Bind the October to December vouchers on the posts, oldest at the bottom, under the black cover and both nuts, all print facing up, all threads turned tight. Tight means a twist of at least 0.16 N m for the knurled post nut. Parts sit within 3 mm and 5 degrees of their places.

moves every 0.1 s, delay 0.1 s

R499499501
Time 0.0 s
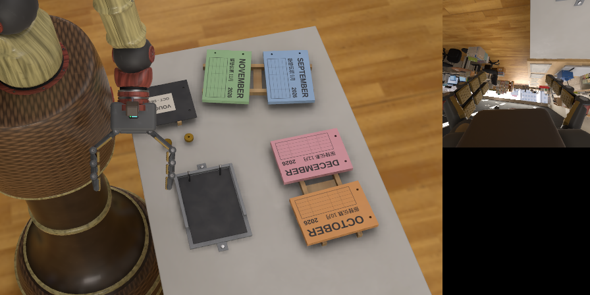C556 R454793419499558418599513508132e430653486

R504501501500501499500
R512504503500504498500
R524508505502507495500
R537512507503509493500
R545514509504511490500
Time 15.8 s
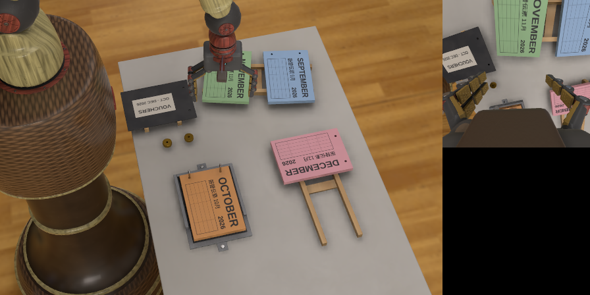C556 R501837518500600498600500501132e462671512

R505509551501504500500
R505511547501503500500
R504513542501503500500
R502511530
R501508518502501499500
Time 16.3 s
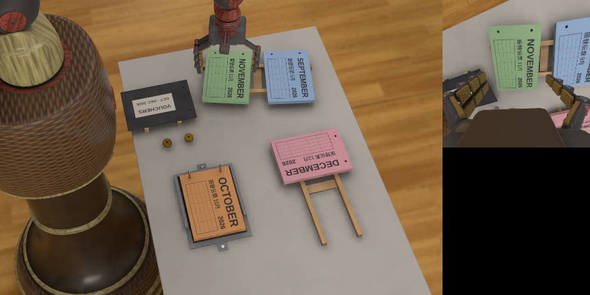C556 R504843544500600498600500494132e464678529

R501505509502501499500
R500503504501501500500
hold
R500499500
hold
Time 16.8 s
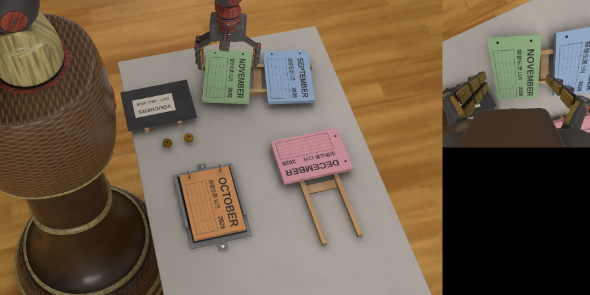C556 R504846548500600499600500493132e466681533

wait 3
R500499498
R500499497
hold
R499498498
hold
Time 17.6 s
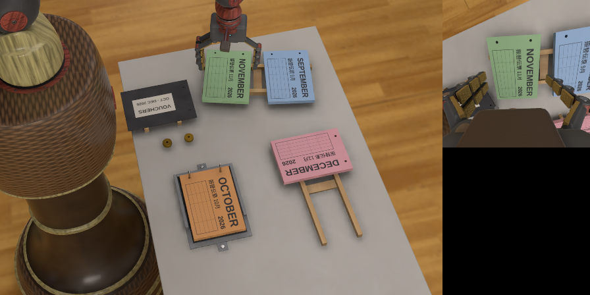C556 R505846547500600500600500493132e466681533

hold
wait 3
R499505499
R498512500
R498519500501499499500
R498521500
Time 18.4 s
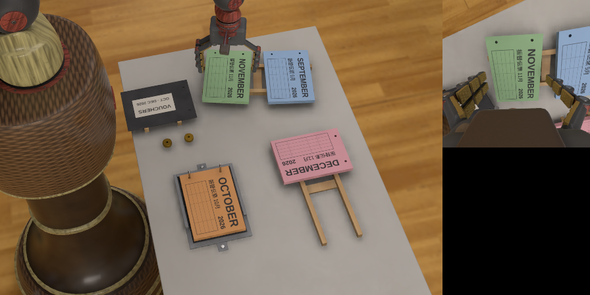C556 R504850548500600500600500493132e467683534

R498518499
R499511499
R499504499
hold
hold
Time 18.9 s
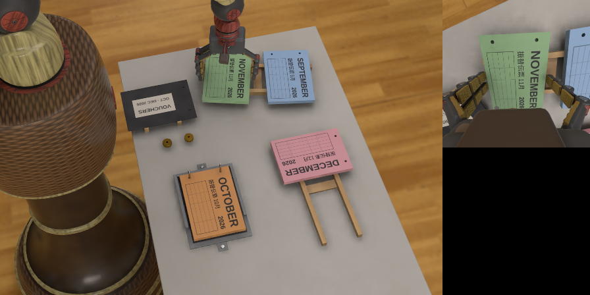C556 R504857548501600500600499494132e471690535

hold
R499498499500500500484
hold
hold
hold
hold
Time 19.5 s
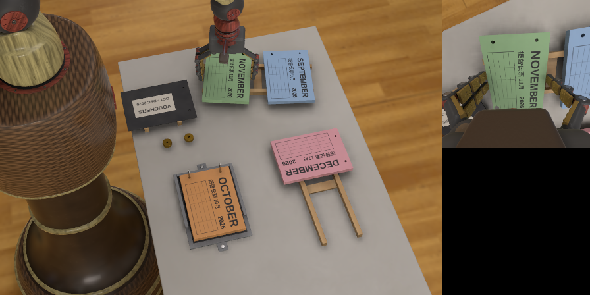C556 R504857548501600500600499494128e470690535

hold
hold
hold
R500497499
R500489499
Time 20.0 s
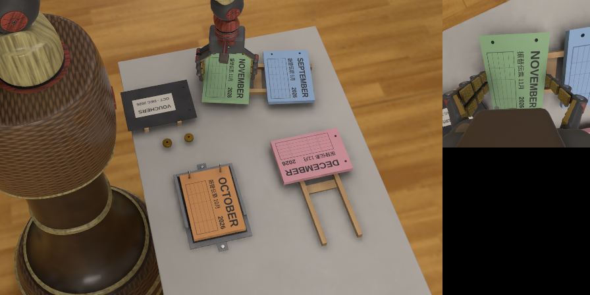C556 R504857548501600500600499494127e470690535

R500478497
R498468485500498500500
R495464471500496500500
R493470458500496500500
R493478450500496501500
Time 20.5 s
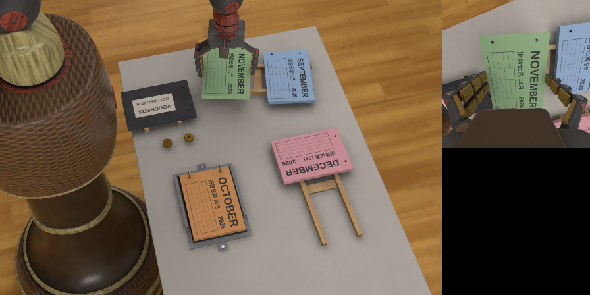C556 R503846542501600500600499497127e465679529

R493486446499495501500
R493489445499495500500
R492492446499496500500
R492494445499496500500
R492496445499495500500
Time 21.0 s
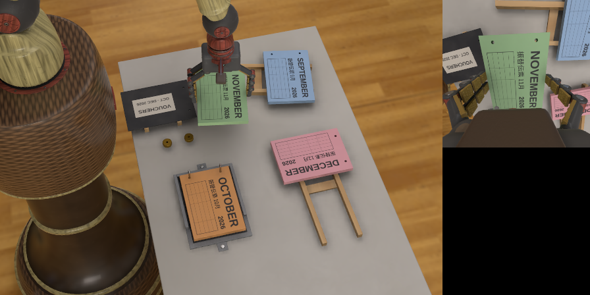C556 R500838514501600501600499505127e462671510

R492498444499495500500
R492500444499496500500
R492501445499496500500
R492504446499496500500
R492506446499496500500
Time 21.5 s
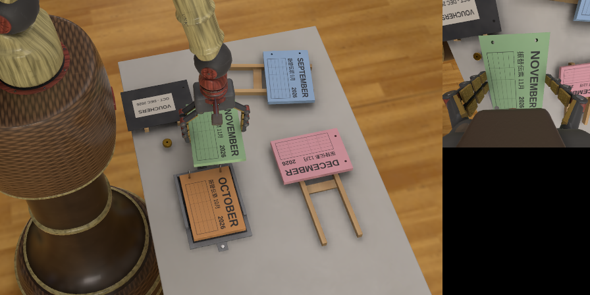C556 R495838483501600501599499514127e460671489

R493509449499496500500
R494510454498496500500
R494509467498497500500
R496507479499498500500
R498504489
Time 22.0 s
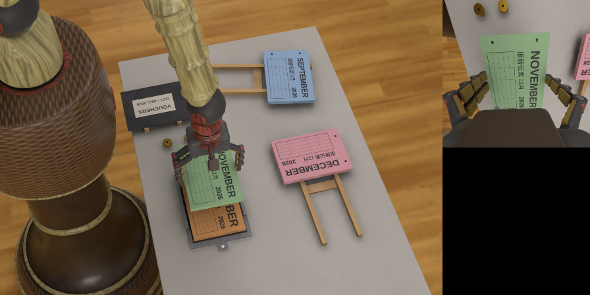C556 R492843458501600501598499521127e459676472

R499501495
R499499498
hold
hold
hold
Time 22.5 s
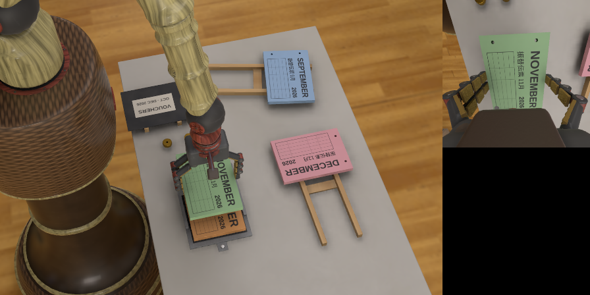C556 R491845454501600500597499522127e459677469

hold
R499498501
R499498503
hold
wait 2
R501499491
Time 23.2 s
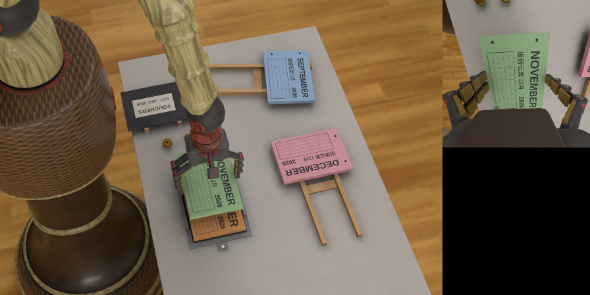C556 R491845455501600500597499522127e459678469

R503500483
R503502482
R502504488500500499500
R499506495
R499505500
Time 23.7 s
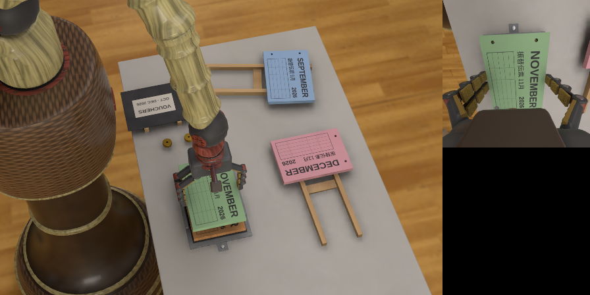C556 R493847448501600501597499522127e460680465

R499502501
hold
Re511498497
hold
hold
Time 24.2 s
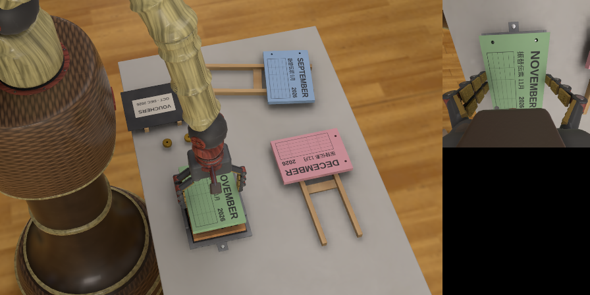C556 R493849448501600500597499523127e461681464

R499506501
R499514501
R498515501
R499511501
R498505501
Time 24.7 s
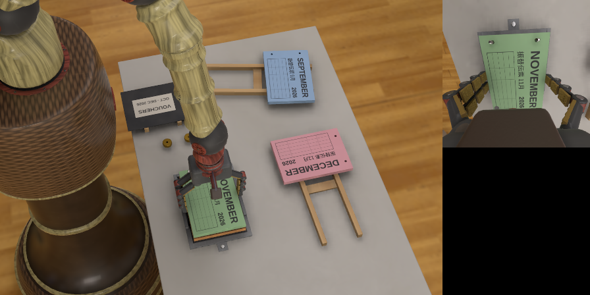C556 R493855448501600500597499523127e464686462

hold
Re506501499
hold
hold
R499498501500500500510
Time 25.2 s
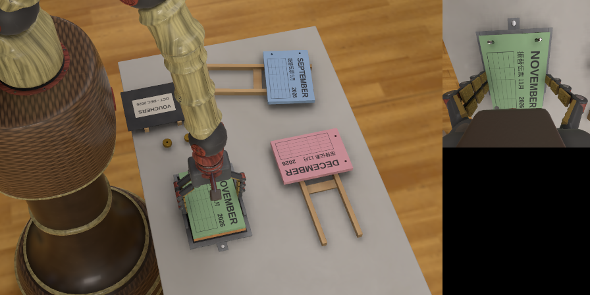C556 R493856448501600500597499523127e465687462

R499498501
hold
hold
hold
hold
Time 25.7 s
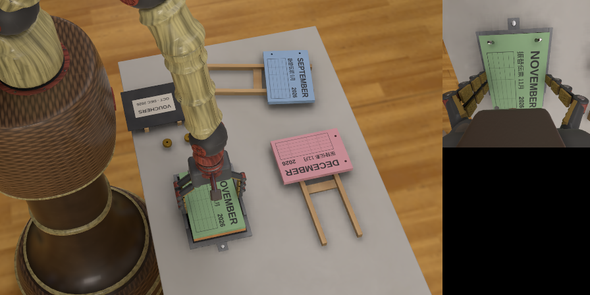C556 R493856448501600500597499523131e465687462

hold
hold
R499490500499501500500
R500481501499503499500
R504475503499509496500
R508473505498514495500
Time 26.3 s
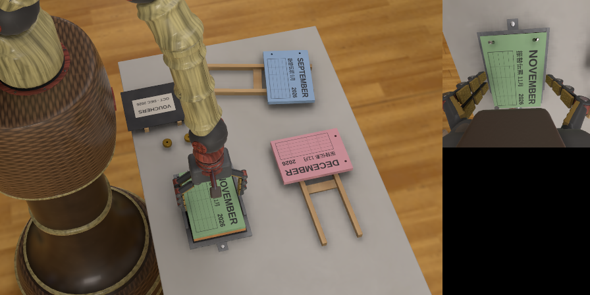C556 R493852448502600499598498521132e464684463

R514474508498516494500
R519476510499517493500
R523481512499518493500
R526484513500518494500
R527487515502517495500
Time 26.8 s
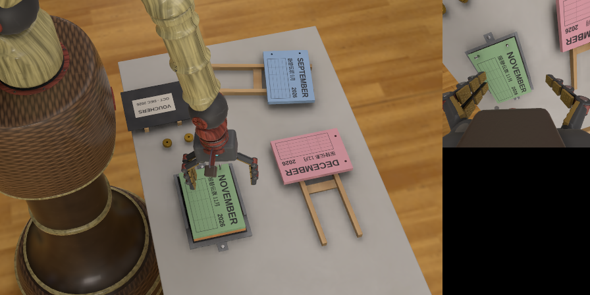C556 R502840452513599494599487490132e460674471

R528488515502518495500
R528491516503518496500
R529493517504518497500
R529495517504518497500
R530496516504518498500
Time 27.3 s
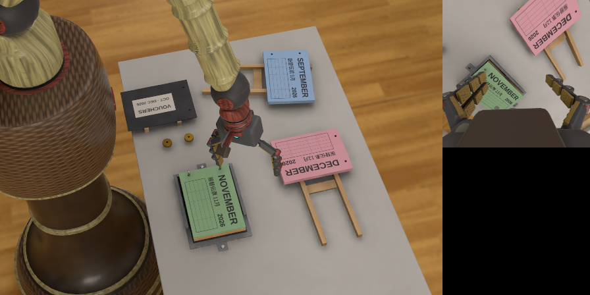C556 R518835460518598493588481457132e463673478

R529498517504518499500
R529500517505518499500
R528502516505518500500
R528503516504518502500
R527504516504517503500
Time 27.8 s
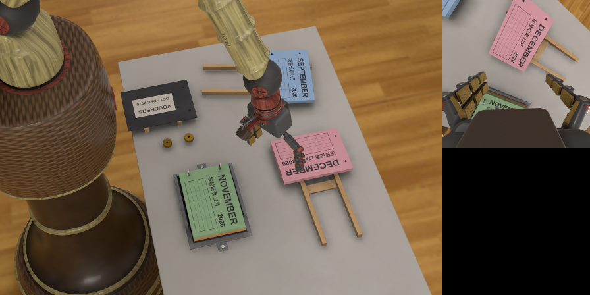C556 R535835469517598495568485428132e470678484

R527506516504517504500
R526508515504517505500
R525510514503517505500
R521512513502516505500
R518513511502514505500
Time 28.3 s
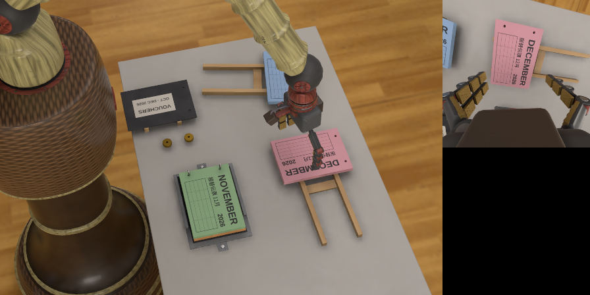C556 R550840477507600498541496409132e480689488

R512510508501510504500
R507506505501507502500
R503503503501504501500
R501500501500502500500
R500499501
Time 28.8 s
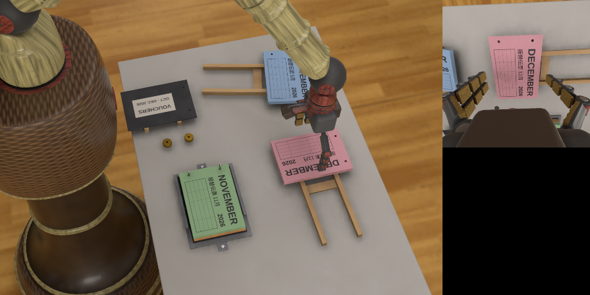C556 R557846480499600500524500403132e486699490

hold
hold
hold
hold
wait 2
R499504500
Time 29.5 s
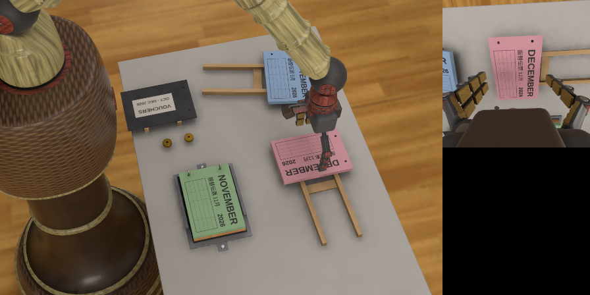C556 R557846481500600500523500403132e486700490

R499511500
R499518500
R499520500500500499500
R498517501
R499510501
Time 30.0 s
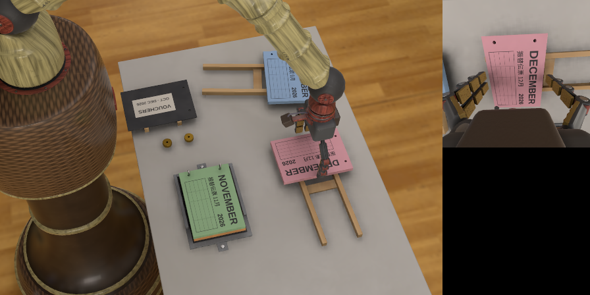C556 R557855480500600500523500403132e489706489

hold
hold
hold
R498499500
hold
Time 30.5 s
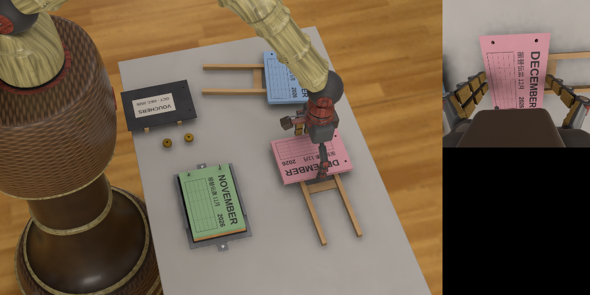C556 R557857480500600500523500403132e489708489

R498499500
hold
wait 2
R499498500500500500484
hold
hold
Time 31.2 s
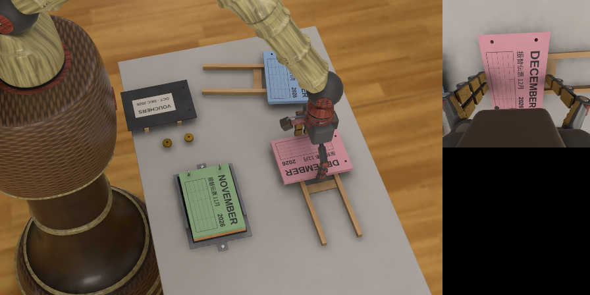C556 R557857480500600500523500403132e489708489

hold
hold
hold
hold
hold
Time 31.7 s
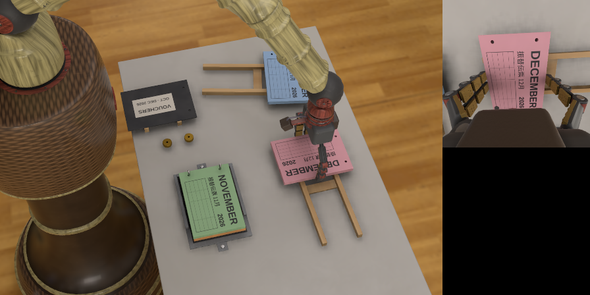C556 R557857480500600500523500403127e489708489

hold
hold
R499494501
R499486501
R499479501
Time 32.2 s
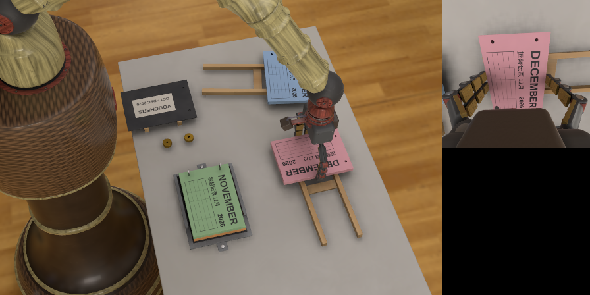C556 R557856480500600500523500403127e489708489

R498477501
R499482501
hold
R499497500
hold
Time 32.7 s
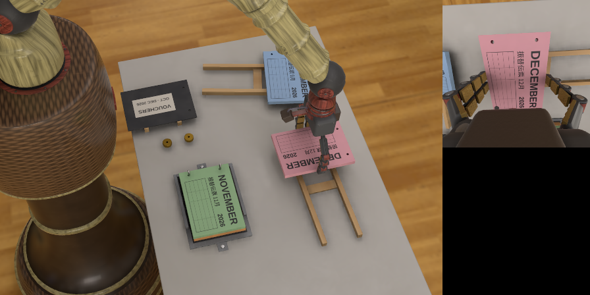C556 R557849480500600500523500403127e487702489

hold
hold
hold
R499496502
hold
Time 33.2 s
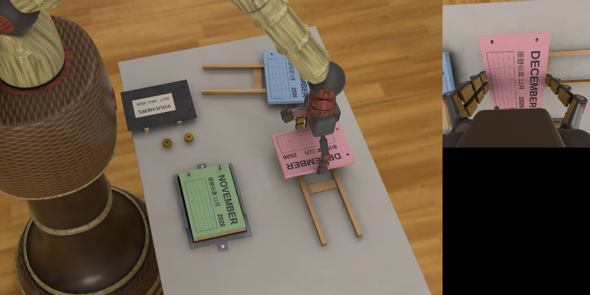C556 R557849480500600500523500403127e487701489

hold
hold
B499499500
B496495500
B493490500
B489484500
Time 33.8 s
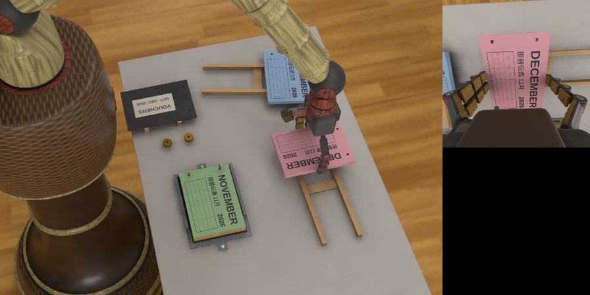C556 R557849480500600500523500403127e486701489

R498497498501500499500 B485479500
B481474500
B478469500
B475465500
B473462500
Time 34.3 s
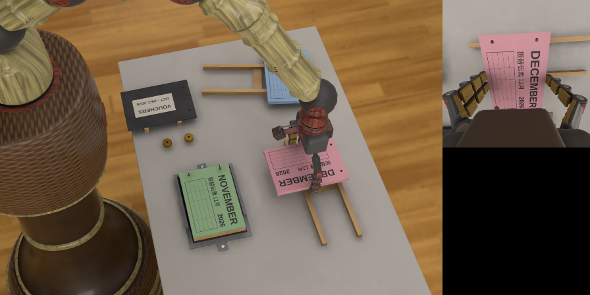C556 R551848466501600500523500403127e480701474

B471459500
B469457500
B467455500
B466453500
B466452501
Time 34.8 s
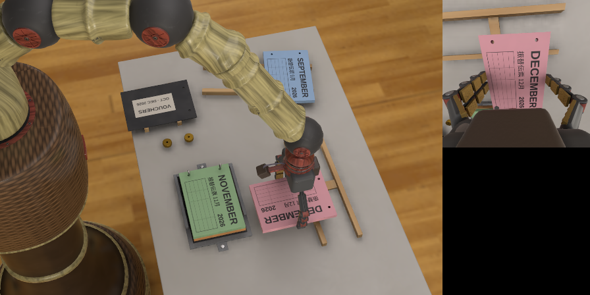C556 R540848440501600500523500403127e470701449

B466453501
B467454500
B468455500
B469457500
B471460500
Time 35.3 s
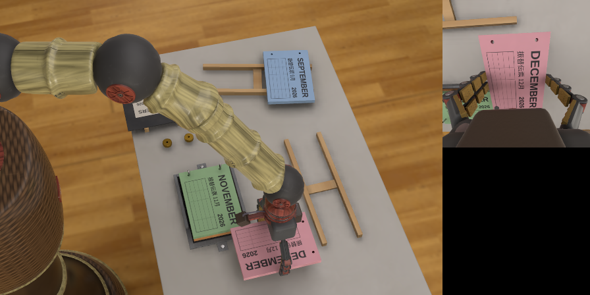C556 R529848411501600501523500403127e458701420

B473463500
B476466500
B479471500
B482476500
B486480500
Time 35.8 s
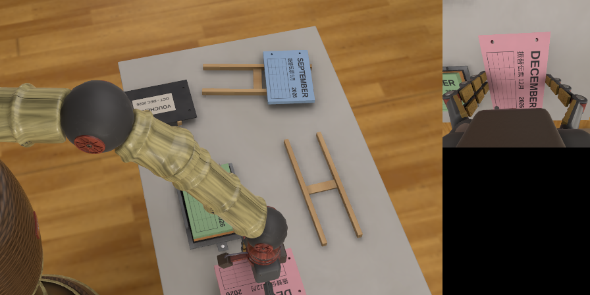C556 R520848389501600501524500403127e449701398

B490485500
B494491500
hold
hold
hold
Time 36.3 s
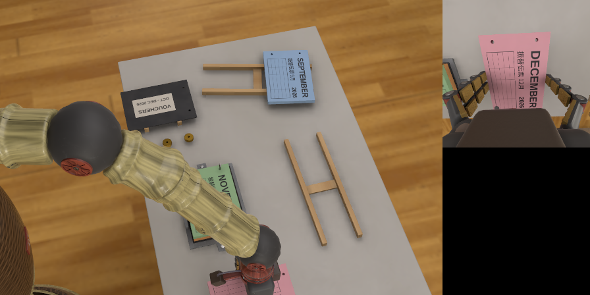C556 R516848381501600501523500403127e446701390

R496495505500497500500
R493492510500492500500
R490490519500487500500
R488490527500484500500
R488490532500482500500
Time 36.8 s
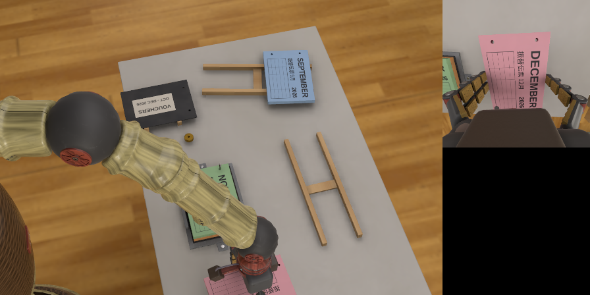C556 R515847386501600500534500406127e445698393

R487490532500481500500
R487492532501481500500
R486493531501481500500
R486494531500481501500
R487494532500481500500
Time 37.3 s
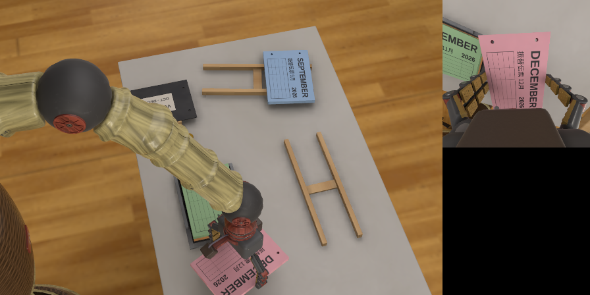C556 R508843403501600501565500424127e442692403

R487495532500482500500
R486495532500482500500
R486495531501481500500
R486497531501481501500
R487498531501481500500
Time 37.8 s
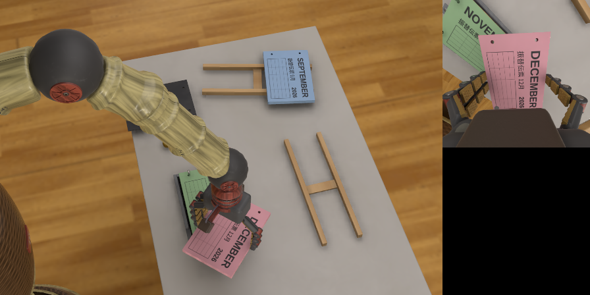C556 R501842421501600500588499452127e439688414

R488498531500481500500
R487498531500481500500
R486499531501481500500
R486501531501481500500
R487502530501482500500
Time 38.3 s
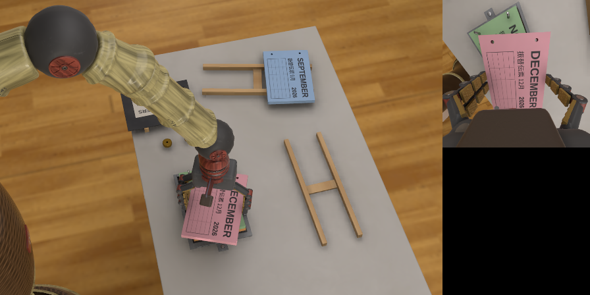C556 R495842439501600500599499487127e436687424

R488502528500482500500
R489503525500484500500
R492502519501488500500
R495501512501492500500
R497500506501495500500
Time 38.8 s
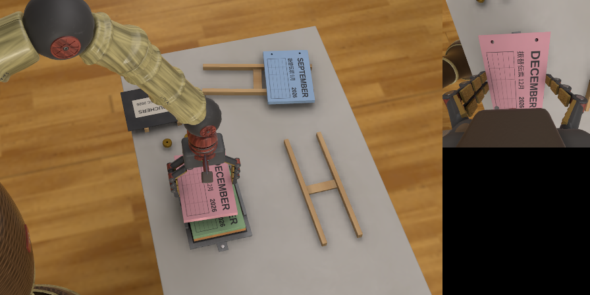C556 R489844454500600500598500518127e433688434

R497499502
hold
hold
hold
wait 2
R500499497
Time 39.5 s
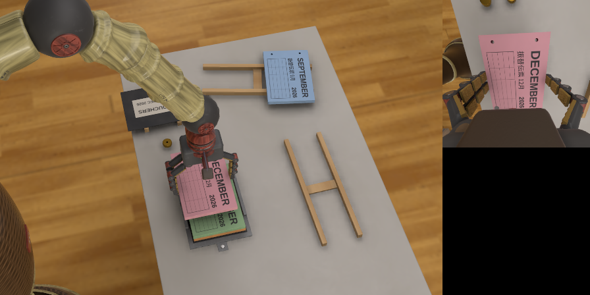C556 R488845456500600501597500523127e433689435

R500499496
R500498497
hold
hold
hold
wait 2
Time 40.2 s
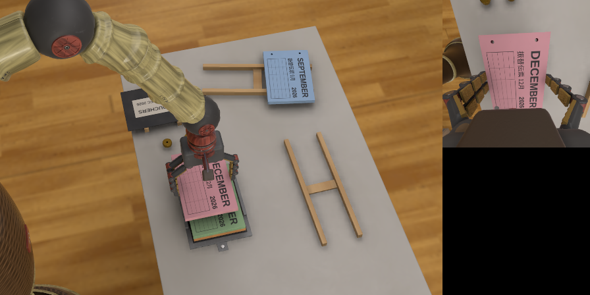C556 R489845455500600500597500522127e433689435

hold
R503499493500499500500
R508499487499499499500
R510500484
R509501485
R505503490
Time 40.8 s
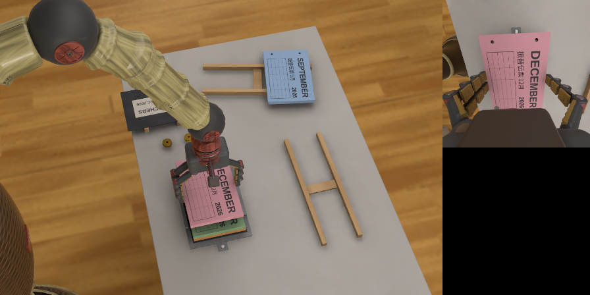C556 R492846450501600500597499523127e435690432

R502505496
R499506500
R498506500
R499502499
hold
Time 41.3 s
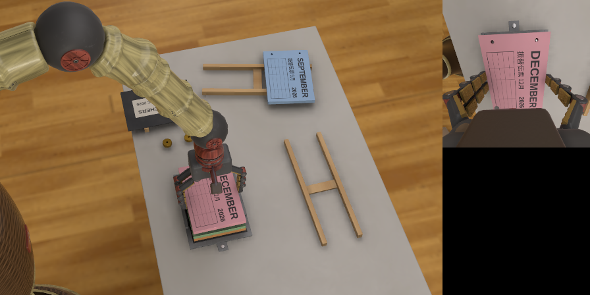C556 R493850449501600499597499523127e437693432

hold
hold
R499502499
R499505499499500500500
R499506499
R499504499
